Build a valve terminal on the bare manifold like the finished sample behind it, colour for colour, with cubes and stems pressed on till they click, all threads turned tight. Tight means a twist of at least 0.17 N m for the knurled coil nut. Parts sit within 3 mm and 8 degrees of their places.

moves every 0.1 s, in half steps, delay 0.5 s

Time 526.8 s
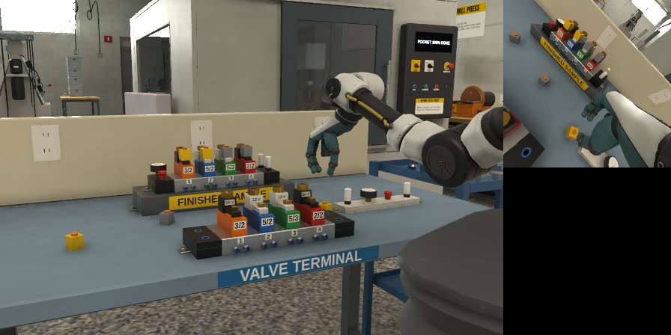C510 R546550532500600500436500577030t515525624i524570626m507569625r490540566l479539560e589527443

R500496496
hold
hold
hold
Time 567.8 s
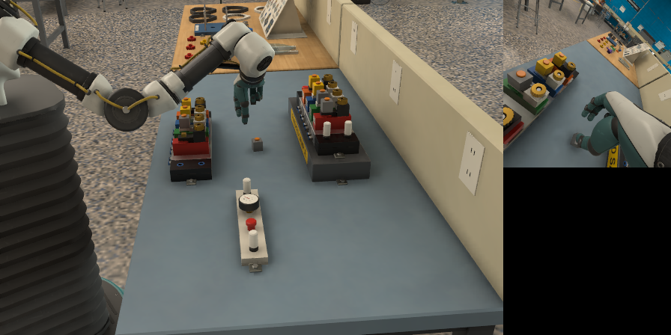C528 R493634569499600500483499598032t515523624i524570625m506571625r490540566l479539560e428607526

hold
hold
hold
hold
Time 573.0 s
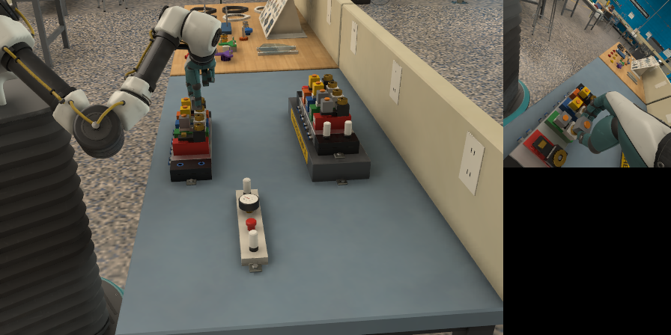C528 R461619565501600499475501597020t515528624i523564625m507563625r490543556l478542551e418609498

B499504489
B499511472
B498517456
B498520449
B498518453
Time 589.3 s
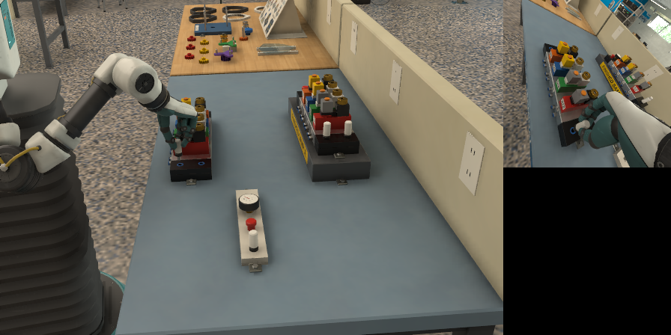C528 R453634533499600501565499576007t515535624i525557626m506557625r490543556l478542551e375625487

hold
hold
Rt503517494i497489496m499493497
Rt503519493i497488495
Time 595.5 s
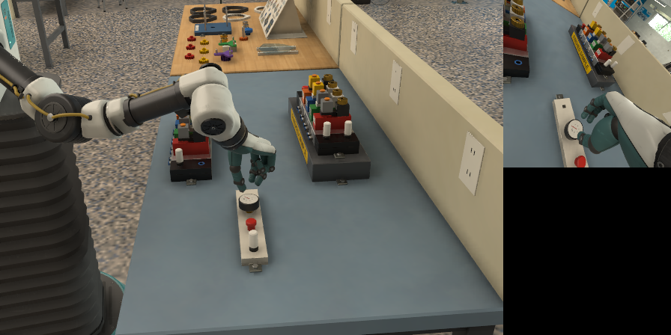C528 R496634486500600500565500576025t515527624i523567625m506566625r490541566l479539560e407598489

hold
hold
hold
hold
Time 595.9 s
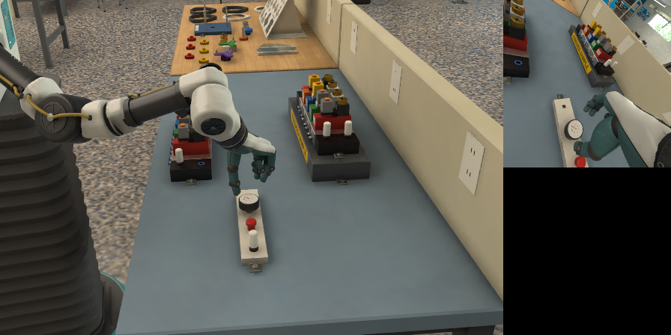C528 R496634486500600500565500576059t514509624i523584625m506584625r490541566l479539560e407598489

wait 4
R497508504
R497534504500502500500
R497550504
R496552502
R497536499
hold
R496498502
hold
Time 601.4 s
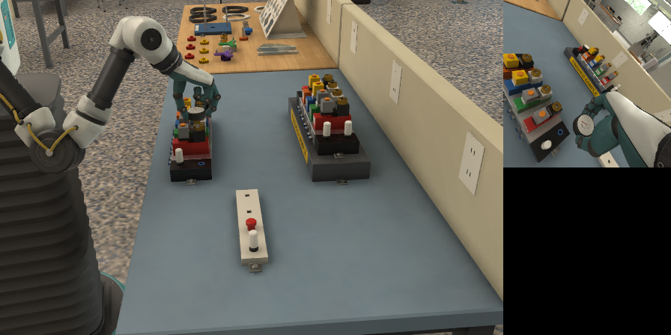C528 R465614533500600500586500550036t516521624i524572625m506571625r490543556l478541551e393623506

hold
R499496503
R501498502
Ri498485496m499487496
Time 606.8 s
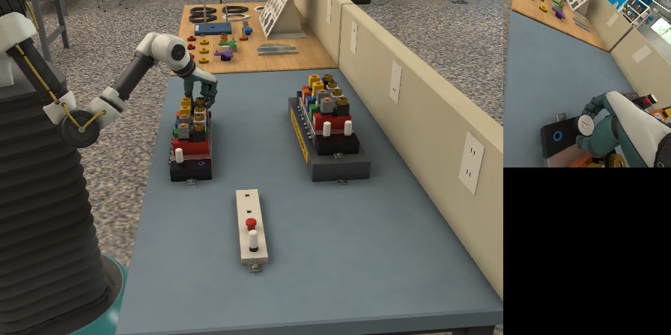C528 R458642611500600500564500577036t515521624i524572625m505571625r490543556l478541551e385634557

R498528501t503530491i499485496m499486495
Rt504535489i498483496m500484495
R498514501t504538487i498482495m500483494
R496504502t505538487
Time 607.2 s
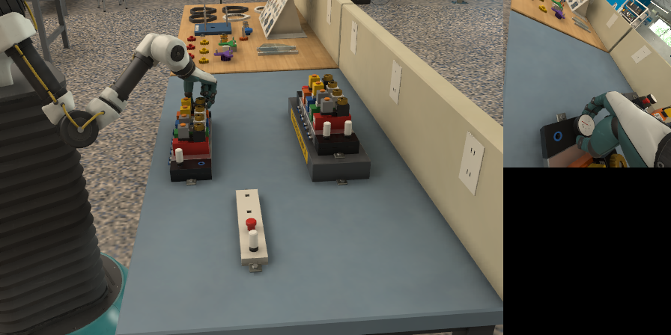C528 R458642611501600501564499577036t514520624i524571625m506571625r490543556l478541551e384634557

R496496502t504537487
R496490502t504535489i497484496m500484495
R496488502t504532490i497486496m500486495
Rt503528492i498487497m500487496
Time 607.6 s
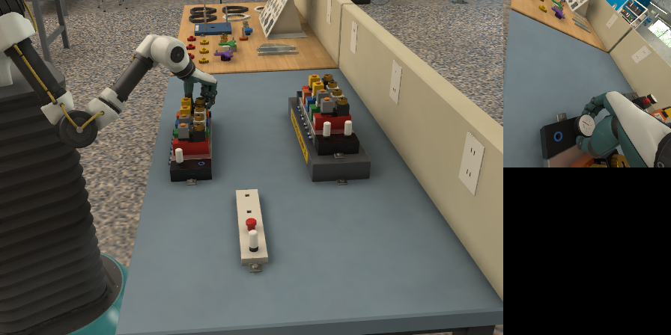C528 R458643611502600501564498577035t514520624i524571625m506570624r490543556l478541551e384634557

Rt503523494i498489497m500489496
Rt502521495i498490498m500490497
Rt502519496i498491498
R498492501i499491498m500491497
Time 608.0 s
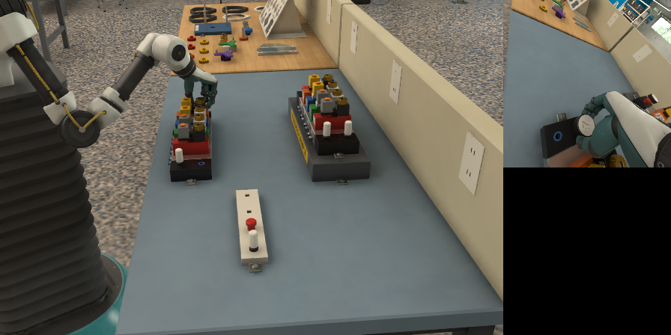C528 R458642611500600500564500577035t514521624i524571625m506571625r490543556l478541551e385634557

R498488501t502521495i499490498m500490497
R497486499t502526493i499487497m500488496
Rt503530491i498485496m500486495
R496498502t503531491m500485495
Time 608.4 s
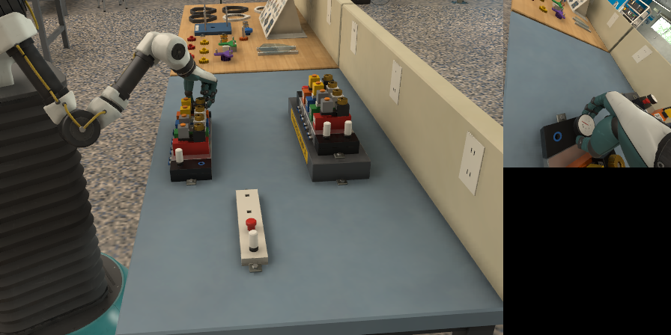C528 R458641611500600500564500577036t514520624i524572625m506571625r490543556l478541551e385634558

R496506502
R498510501t503530491
R498510501t503529491m500486495
R496506502t502527493i498487497m500487496
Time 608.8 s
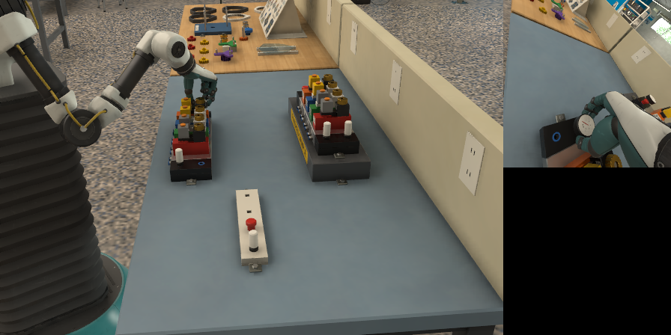C528 R458640611500600500564500577036t514520624i524571625m506571625r490543556l478541551e386633557

Rt502526493
Rt502525493i498488497m500488496
Rt502523494i498489497
Rt502522495i499489498m500489497
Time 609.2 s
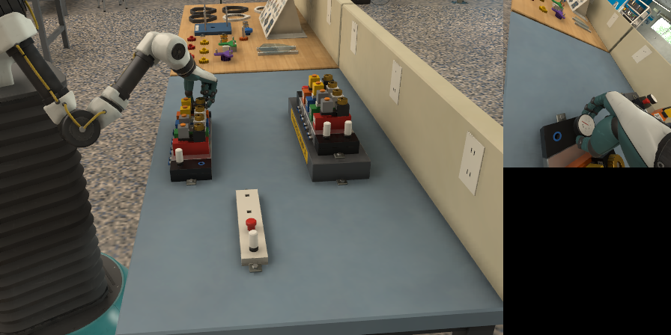C528 R458641611500600500564500577036t514520624i524571625m506571625r490543556l478541551e385633557

Rt502517497i499492499m500492498
Rt500506499i500497499m500497499
R498494501t500499500i500501500m500501500
R498484501t500497500i500503500m500503500
R498472501t500496500i499505500m500505500
R498464501
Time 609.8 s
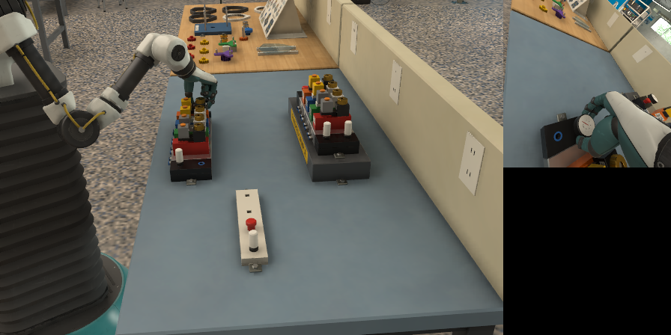C528 R458642611500600500564500577036t514520624i524571625m506571625r490543556l478541551e385634557

R498466501i500502500r500499502l500499501
R498478501t501500500r500500504l500499503
Rr500499504l501498506
Rr500498507
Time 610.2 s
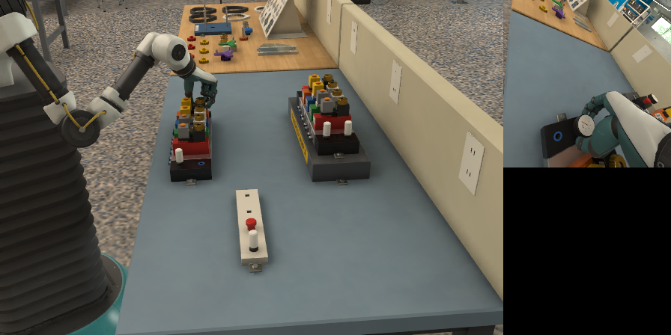C528 R458641611500600500564500577040t514518624i525573625m506573625r490543556l478541551e385633557

Rt501501500l500500502
Rl500500502
Rr500500502
hold
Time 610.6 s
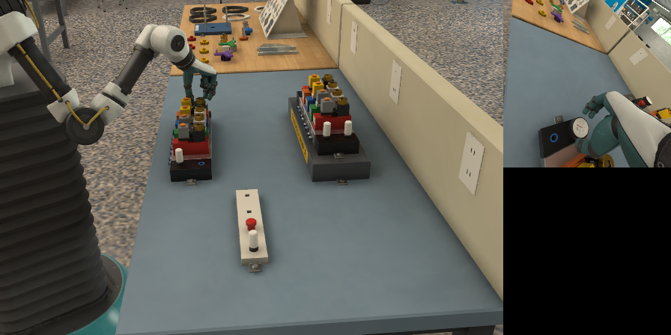C528 R458636611500600500564500577047t514515624i524577625m506577625r490542558l478541552e388632558

Rl501500502
hold
hold
Rt500505500i500495500m500495500
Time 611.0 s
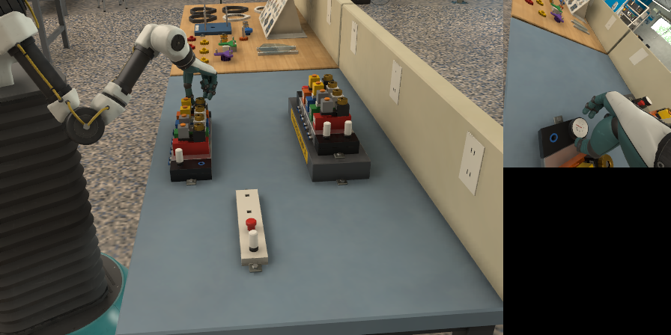C528 R458636611500600500564500577046t515516624i524577625m506577625r490540565l478539558e388632558

hold
Rt500505500i499495500m500496500
Rt500504500i500495500m500496500
Rt500504500i500495500m500496500
Rt500504500i500495500m500496500
Rt500504500i500495500m500496500
Rt500504500i500495500m500496500
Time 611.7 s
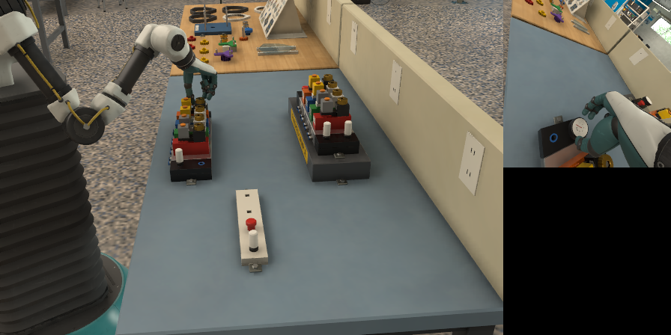C528 R458636611500600500564500577038t515520624i524573625m506573625r490540566l479539559e388632558

Rt500504500i500495500m500496500
Rt500505500i500495500m500496500
Rt500505500i500495500m500496500
Rt500505500i500495500m500496500
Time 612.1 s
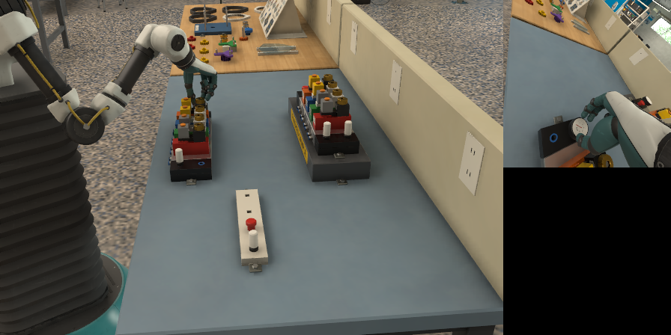C528 R458636611500600500564500577028t515524624i524567625m506568625r490540566l479539559e388632558

Rt500505500i500494500m500495500
Rt499505500i500494500m500495500
Rt499505500i500494500m500495500
Rt500505500m500495500
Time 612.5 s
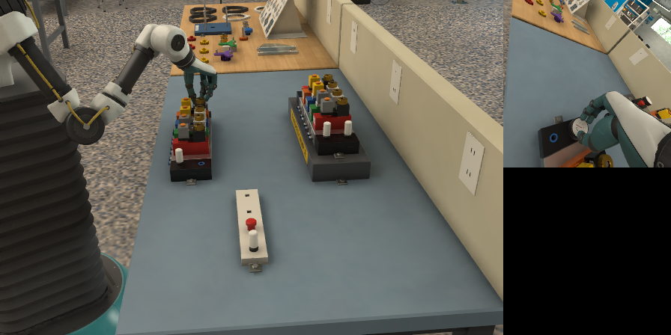C528 R458636611500600500564500577018t515529624i524561625m506563625r490540566l479539559e388632558

Rt500505500m500495500
Rt500501499m500500499
Rt501507498i499497499m500497499r500500499l500500499
Rt501513495i498494497m500495497r500500497l500500497
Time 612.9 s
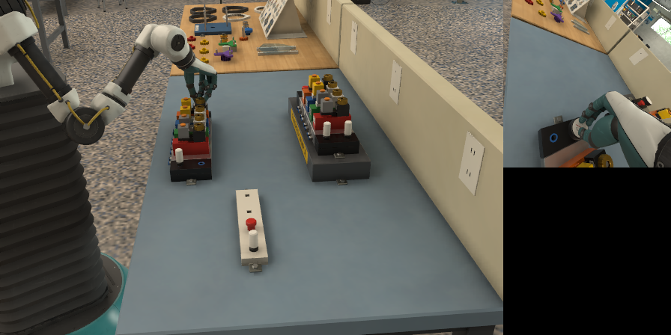C528 R458636611500600500564500577005t515535625i524554626m506557625r490540566l479539559e388632558

Rt502517493i497492496m500492496
Rt501509497i498496498m500497499r500500497l501501497
Rt501501500i499499500m500500501r500500497l501501498
Rr500500497l500501498
Rt500501499i500498499r500501498l500501498
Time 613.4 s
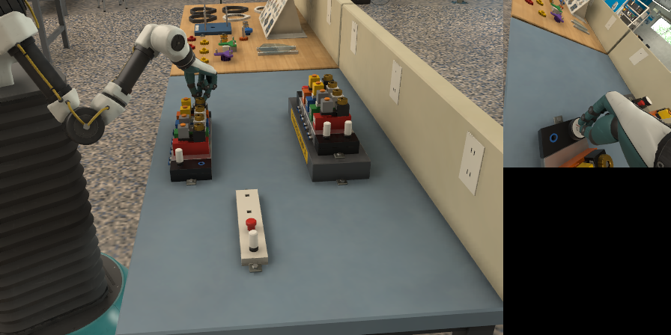C528 R458636611500600500564500577000t515541624i524550626m506552625r490540566l479539559e388632558

Rt500503499i500497499m500499499l500500499
R498500501
R498502501l500499501
R496506502
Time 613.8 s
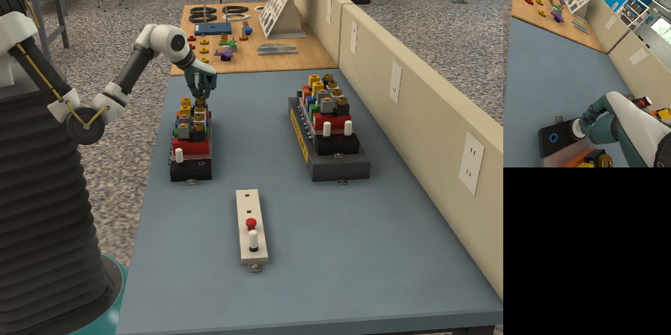C528 R458636611500600500564500577000t515543623i523551626m506552625r490540562l479540555e388632558

R496510502
R498514501
R497516499
R497522499t501508497i499496498m499497498r500500501
R497528499t502514495i498493497m499494497r500501499l501501499
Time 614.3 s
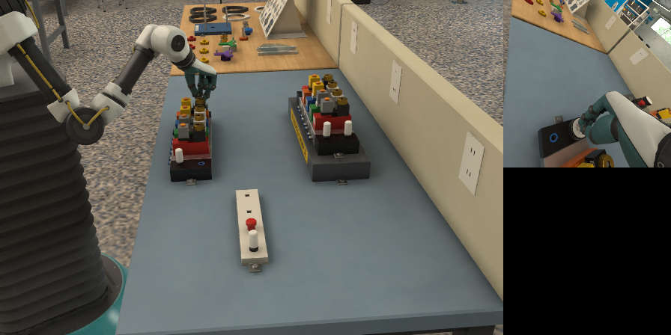C528 R458636611500600500564500577000t515543624i524550626m507552625r490541560l478540554e388632558

R499530498t502516494i497492497m499493497r500501498l501501498
R499530498t502515494r500501497
Rl500501498
Ri498493497r499501498
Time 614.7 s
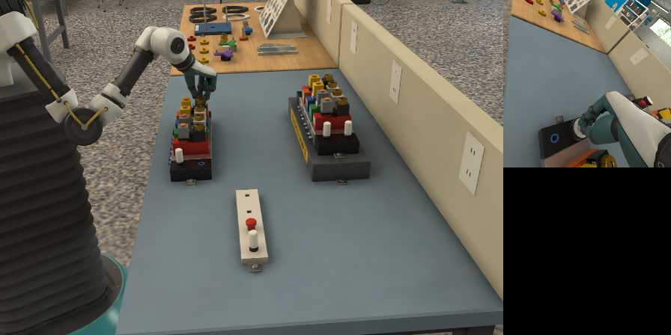C528 R458637612501600501564499577000t515542624i524550625m507552625r490541560l478540555e387633558

hold
hold
R498518496t502511496i499495498m500497498
R498508496t501497500i501508501m501509501r500500502l501499502
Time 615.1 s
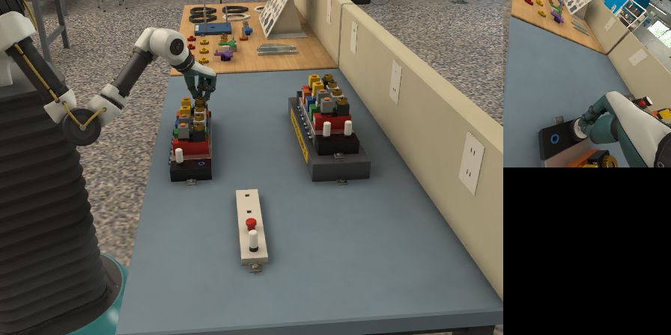C528 R458638612502600502564498577000t514544623i523549625m506550624r490542558l479541553e387633557

R497500499t501478501i502523501m501523501r500499504l501497504
R497492499t500471501i502528501m501526501r500498507l500499504
R498490501t500474501i500525500r500499504l500499503
Rt500487500i498516498m500508500
Rt500496500i498505499r500500502l500500502
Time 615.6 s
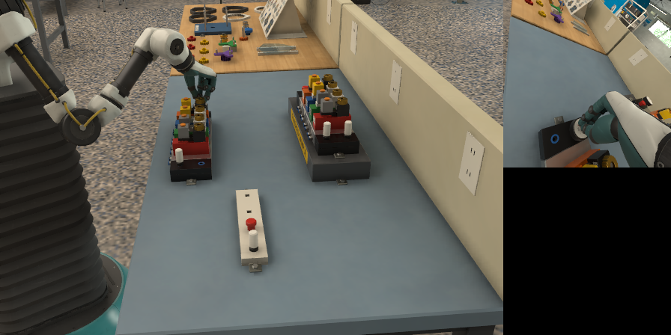C528 R458638612501600501564498577000t514544623i524549625m505550624r490543557l478542552e387633557

R496494502i499500500
Rt500501500r500500502l500500502
Rr500500502
Rl501500501
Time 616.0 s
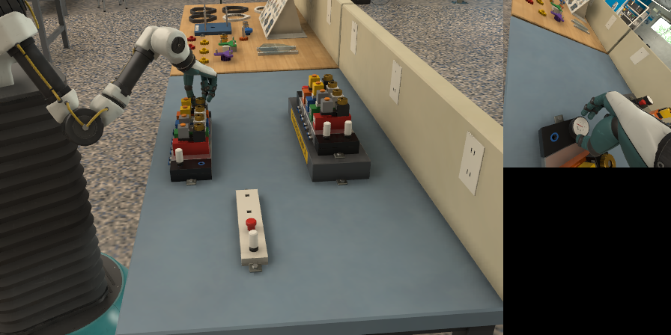C528 R458637611500600500564500577043t515518625i525575626m507576625r490541563l478540556e388632557

Rl501500501
hold
hold
hold
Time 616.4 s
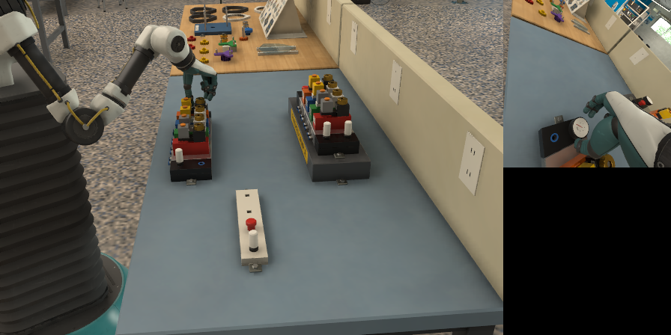C528 R458636611500600500564500577049t515515624i523579625m507579625r490541565l478539559e388632558

R498500501
R498510501
R498520501
R496524502
R496520502
R498510501
R498502501
hold
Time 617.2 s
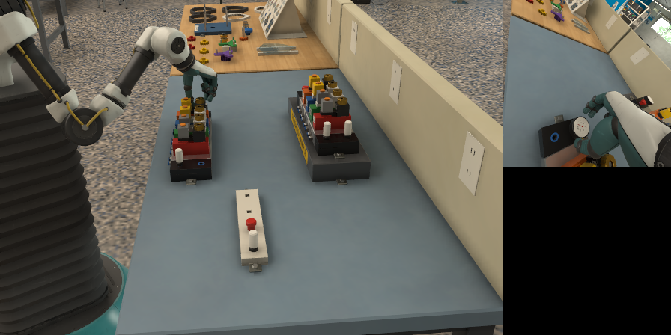C528 R458638611500600500564500577049t515515624i523579625m507579625r490541566l479539560e387632558

hold
hold
Rt500505500i501496500m500495500
hold
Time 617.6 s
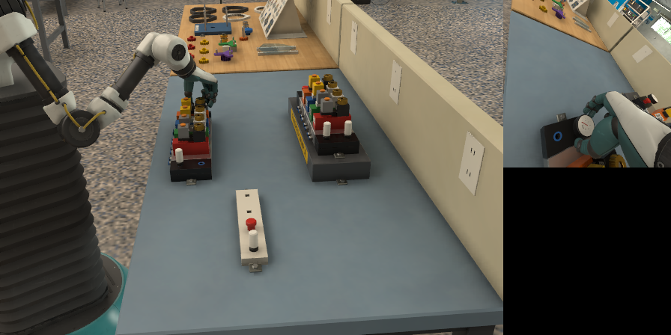C528 R458642611500600500564500577049t515515624i523579625m507579625r490541566l479539560e385634557

Rt500505500i500495500m500495500
Rt500499500i500495500m500495500
Rm500495500
Rt500501499i500501500m500499499
Rt501513498i499496499m500494498r500500498l500500499
Rt502525494i499490498m499489496r500500497l500500497
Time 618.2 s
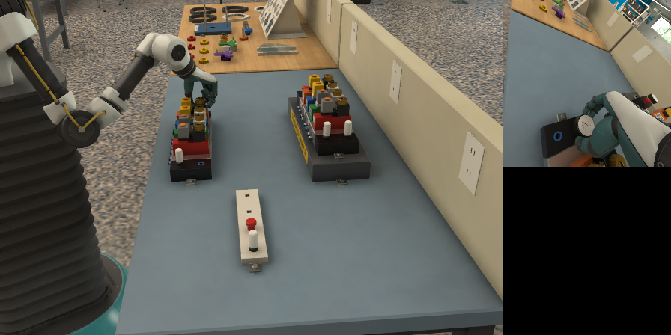C528 R458642611500600500564500577042t515518625i524576625m507574625r490541566l479539560e385634557

Rt503532491i498485497m499485495r500500497
Rm499485494r500500497l501501497
R498494501i498485496m500483494r500500497
R498490501r500500497l501501498
R498488501r500500497l500500498
hold
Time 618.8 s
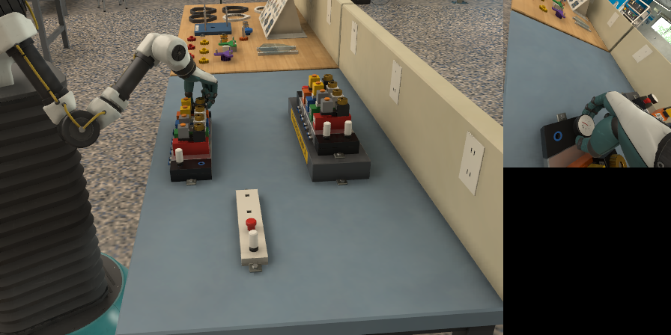C528 R458642611500600500564500577038t515519624i524573625m507572625r490541565l479539559e385634557

Rt503531490m499484494r500501497l500500498
hold
hold
Rt501516497i499493499m500492498
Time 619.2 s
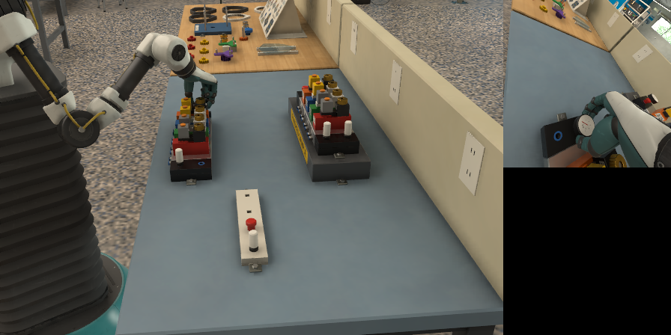C528 R458642611500600500564500577036t515521624i524572625m506571625r490541561l479540555e385634557

Rt500499500i500499500m501500500r500499501l500500501
Rt500498500i500502500m500502500
Rt500496500i500504500m500504500
Rt500495500i500507500m500506500r500500502l500500502
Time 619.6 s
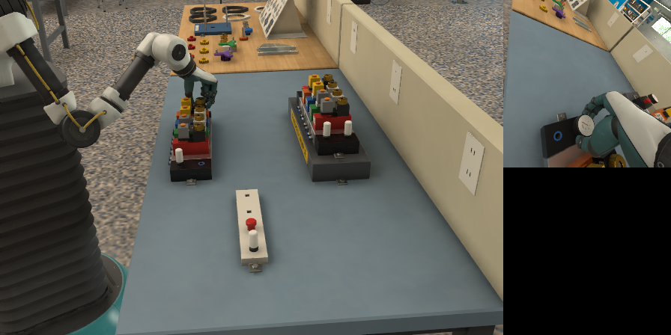C528 R458642611500600500564500577036t515521624i524572625m506571625r490541558l479540552e385634557

Rt500496500i500505500r500499503l501499504
Rt500499500i500502500r500498503
Rr500500502l500499504
R498484501r500500502l500500502
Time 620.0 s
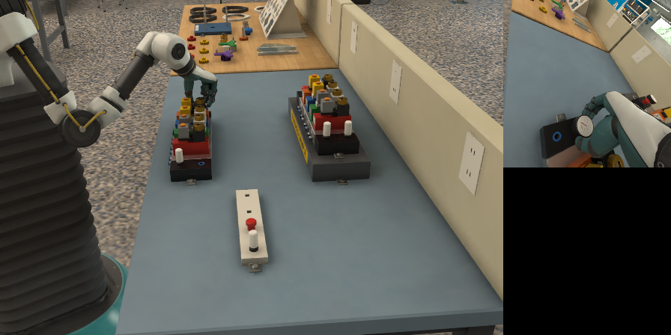C528 R458641611500600500564500577040t515518624i524573625m507573626r490541558l478540553e385633557

R498458501r500500502l500500502
R504432494500504500500r500500502
R514420482500508500500
R530428464500514500500r500501501
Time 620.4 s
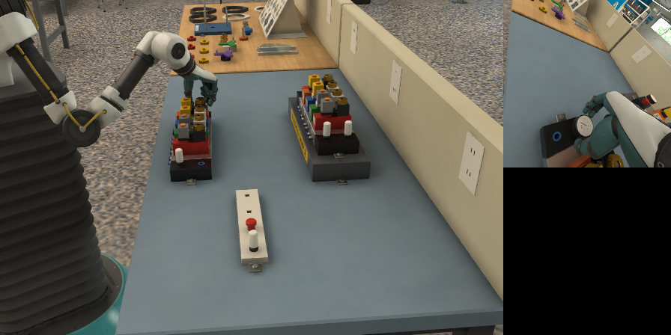C528 R458641611500600500564500577050t515514624i524579625m507579626r490539562l479539557e385633557

R548448442500522500500r500501501
R563470426500528500500r500501501
R568486419500532500500
R569494417500534500500
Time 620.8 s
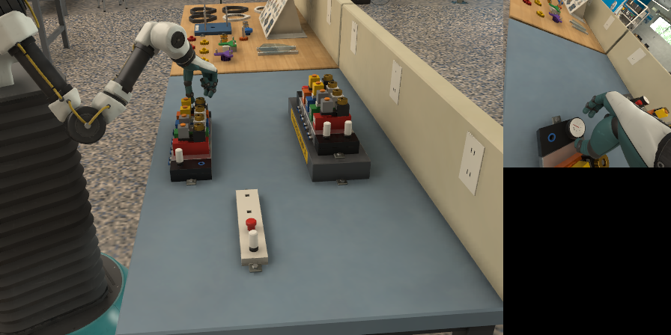C528 R459632610500600500565500576049t515515624i524579625m507579626r490539564l478539559e389631557

R568496419500532500500
R572496418499532498500
R570496419499532498500
R570496419499532498500
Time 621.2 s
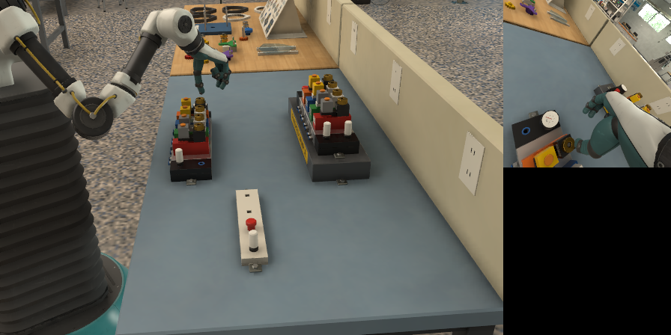C528 R470623598500600500577500564049t515515624i524579625m507579626r490540566l479539559e400622545

R569496417499532498500
R569496417499534498500
R569496417499534498500
R570496419500532500500
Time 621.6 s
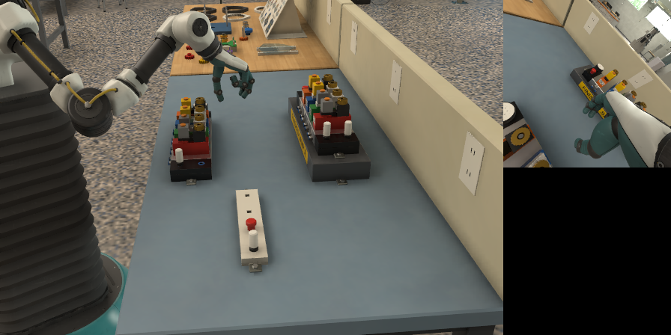C528 R485623580500600500590500544049t515515624i524579625m507579626r490541566l479539559e404612532

R570496419499532498500
R569500421499532498500
R565508426499530498500
R548518442497522499500
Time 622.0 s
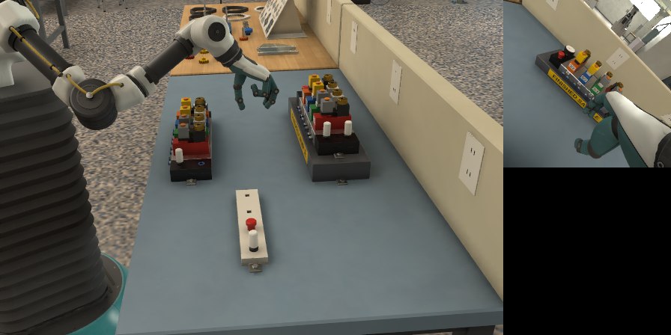C528 R501623563500600500598500522049t515515624i524579625m507579626r490541566l479539559e408606529

R525532468497514499500
R507530490
R498516501
hold
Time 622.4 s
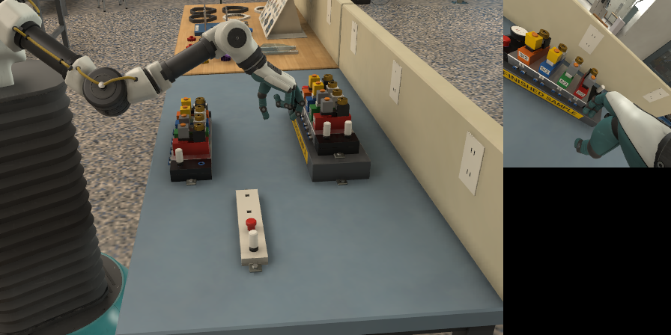C528 R516623546500600501600500499049t515515624i524579625m507579626r490541566l479539559e415601535

R496496502
hold
B500500499
B500496491
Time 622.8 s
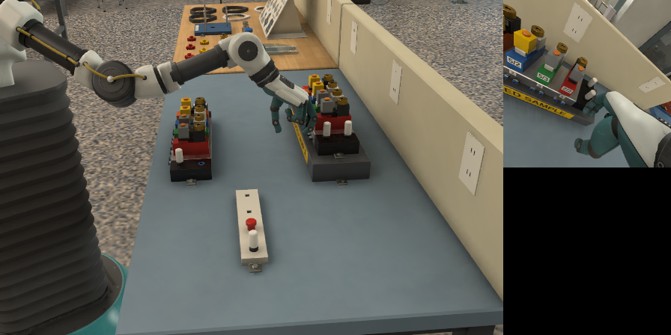C528 R521629540500600500599500490049t515515624i524579625m507579626r490541566l479539559e418599541

B499488475
B498479458
B498473445
B497469437
B497468434
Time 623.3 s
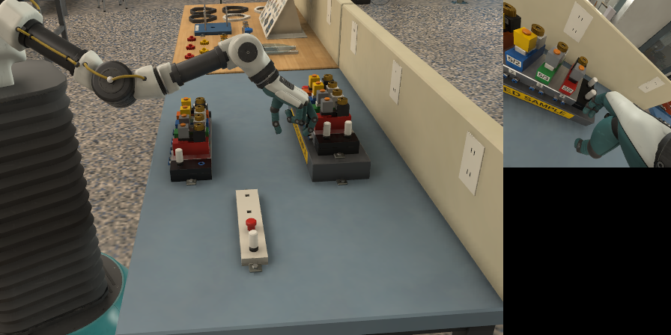C528 R521629539500600500599500490049t515515624i524579625m507579626r490541566l479539559e418599541

B497469437
B498474444
B498480457
B499488473
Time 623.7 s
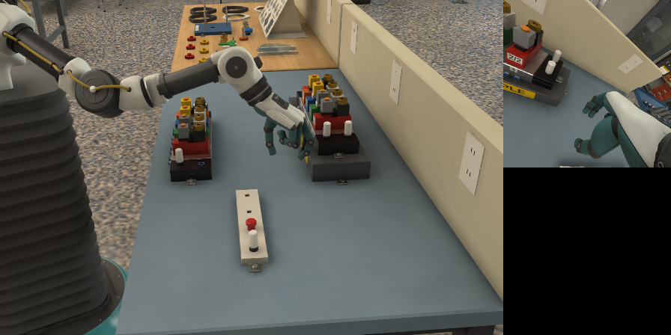C528 R516630504500600500597500477049t515515624i524579625m507579626r490541566l479539559e415599524

hold
hold
hold
hold
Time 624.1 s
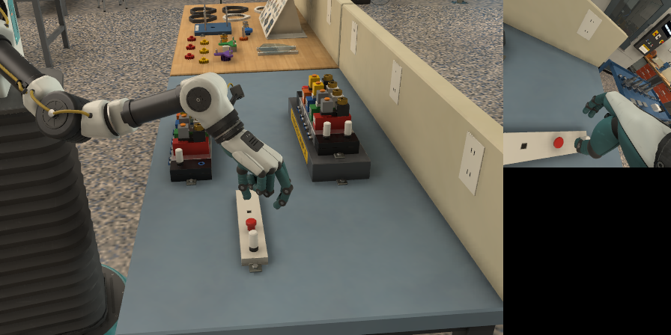C528 R501630459500600500591500460049t515515624i524579625m507579626r490541566l479539559e405599496

hold
hold
hold
hold
